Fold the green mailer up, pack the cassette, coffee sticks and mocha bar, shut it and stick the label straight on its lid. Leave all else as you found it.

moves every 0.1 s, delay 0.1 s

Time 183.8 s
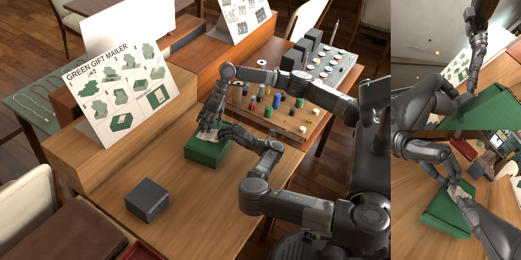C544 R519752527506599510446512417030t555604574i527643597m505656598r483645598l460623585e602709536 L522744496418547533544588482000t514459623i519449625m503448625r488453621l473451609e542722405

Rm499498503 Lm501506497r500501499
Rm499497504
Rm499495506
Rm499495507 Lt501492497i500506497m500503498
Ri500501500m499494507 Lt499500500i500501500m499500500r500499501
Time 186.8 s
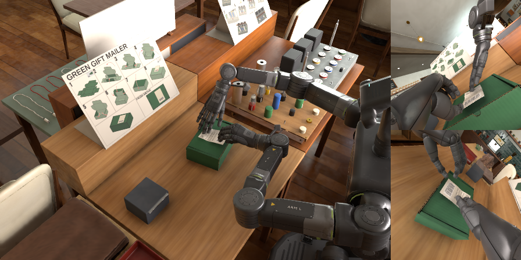C544 R519752526504600508447509416029t555604574i527643597m509654601r483645597l460623585e603710536 L524740486440575527568566467018t515470625i520437626m504437625r488437622l473435609e537721395

Rm491486513 L473498486479512464500e490476476
Rm491486513 L471504490479513465500e494481487
Rm490486513 L475510493482512471500
Rm490486513 L481516495487509478500
Rm489486513 L491520497493505488500
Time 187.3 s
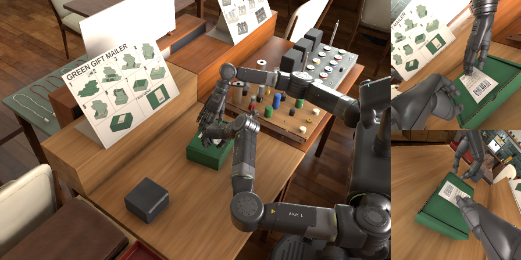C544 R519752526504600508447509415029t555604574i527643597m508653602r483645597l460623585e603710536 L514742480493600504580508440018t515470624i520437626m504437625r488437622l473435609e533711385

R503507502m488486513 L496520498497502495500
R515506496 L500514499
R529506488m493486513
R541506482m495486513e535503523 Li501499500
R545506481m502486514r501501499e536501521
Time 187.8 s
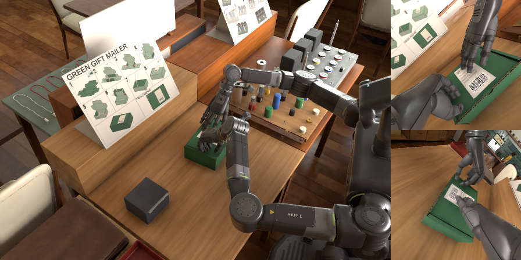C544 R525752523504600509445509417029t555604574i527643597m491652601r481645598l460623585e608712540 L512748480500600501578500437017t515470624i521439625m504437625r488437622l473435609e533713386

R543505487m505487514 Li501497501
R536506496m508488513r503501499
R516506509m509488513 Li500497501m499500501
R494505519m509489512
R475505524m508489512r501501499 Li500497501
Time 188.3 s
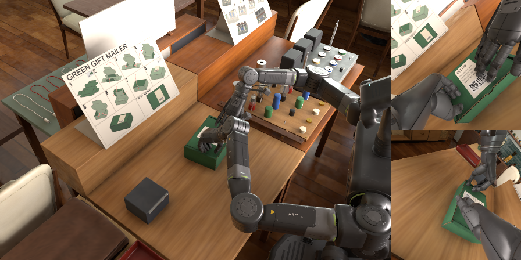C544 R538752521504600509445510417029t555604574i527643597m496653602r482645597l460623585e623712548 L512748480500600501578500437017t515470624i521438625m504437625r488437622l473435609e533713385

R465505525m505487513
R461505523m500486513 Lm501500500
R461505519m498486513r500501499
R466506502m492487512
R474507483m489489511
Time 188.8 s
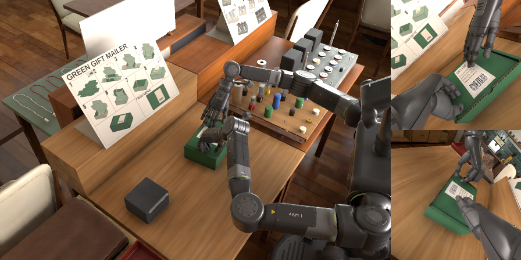C544 R522752530504600507447508416028t555604574i528643597m515651604r482647596l460623585e606711539 L512748480500600501578501437017t515470624i521437625m504437625r488437622l473435609e534713386

R491507472m487490509e493498494
R509508471m488492507
R526509474
R537510474m498497503 Li501496501m499499500
R542509474r500499501
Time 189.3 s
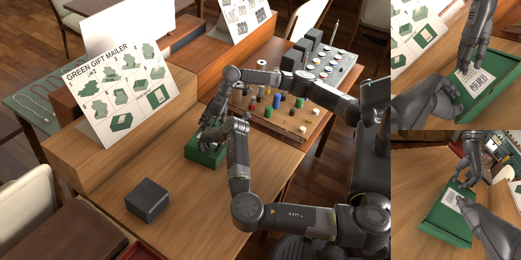C544 R523751519503600508444508417026t555604574i527643597m494648606r482647595l460623585e606711538 L512748480500600501578500437016t515470624i521439625m505438625r488437622l473435609e533713386

R543505477m507495506e529500517 L501502498
R533495484m509493508 L501493498
R521485493503499496500m510493508 L501483497i500495501
R521478509502505496500m509494507r501499501 L500475487
R531476523502512498500m505498503 L501474474500501500500i499502499
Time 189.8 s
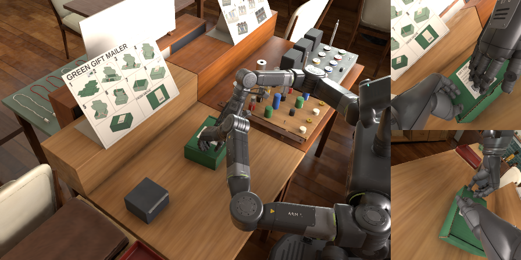C544 R537749512506599510445512418025t555604574i527643597m503646609r482646596l460623585e619711546 L512745479500600500578500437019t515470624i522434626m504436625r488437622l473435609e533712386

R541477532501517499500m501506494 L501475461
R542477534501518499500m499507492 L502478455500502500500e495491459
R540478534500519499500m499506493 L500479451i500501500
R538479533500519499500 L499480450
R537480532500519500500e545489506 L500480450500501500500
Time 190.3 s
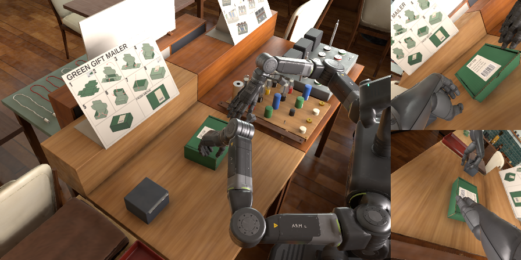C544 R555739528510599509424513436029t555604574i527643597m505652603r483645598l460623585e638707553 L513734460500600500577501436018t515470624i521436625m504436625r488437622l473435609e531707370

R536480531500518500500 L500480452500502500500
R525486521500513499500 L501486466
R512493509500506499500 L500493483
R501499500 L500500497499500499500
L499501500
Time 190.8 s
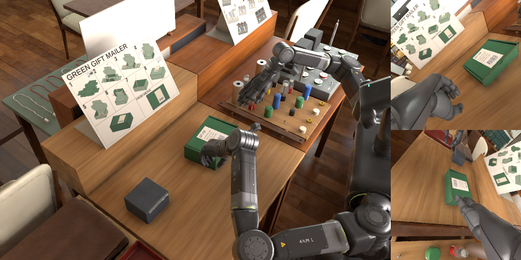C544 R567732538512599507412514454029t555604574i527643597m505653602r483645598l460623585e655703555 L513727445499600501576501435018t515470624i521436625m504436625r488437622l473435609e533706354

hold
Lt500505500i500495500m500495500r500495500l500494500
Lt500511500i500490500m500490500r500489500l500489500
Lt500516500i500485500m500485500r500488500l500486500
Lt500514500i500486500m500486500r500487500l500489500
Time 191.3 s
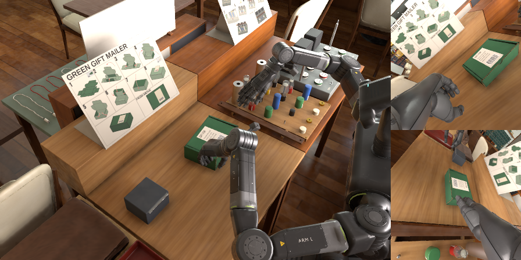C544 R567732538512599507413514453029t555604574i527643597m505653602r483645598l460623585e654703555 L513727445500600500576500435032t515477625i521430625m504430625r488429622l473427610e533706354

Lr500491500l500492500
Lr500494500l500495500
hold
hold
hold
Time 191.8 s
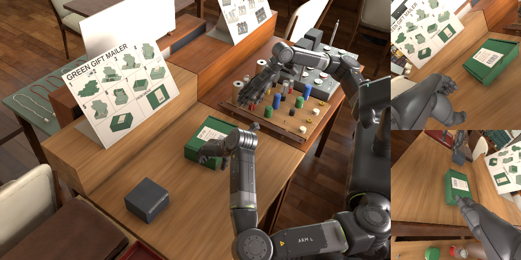C544 R567732538512599507413514453029t555604574i527643597m505653602r483645598l460623585e654703555 L513728445500600500576500435055t515488625i521418625m503418625r488418622l473415610e533706354

hold
hold
hold
hold
hold
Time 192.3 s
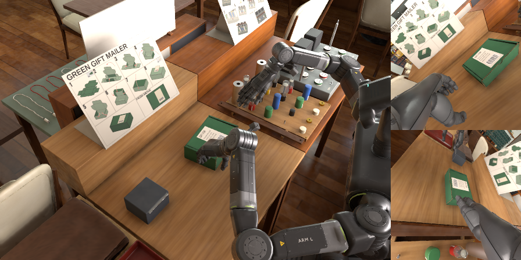C544 R567732538512599507413514453029t555604574i527643597m505653602r483645598l460623585e654703555 L513728445500600500576500435055t515488625i521418625m503418625r488418622l473415610e533706354

done
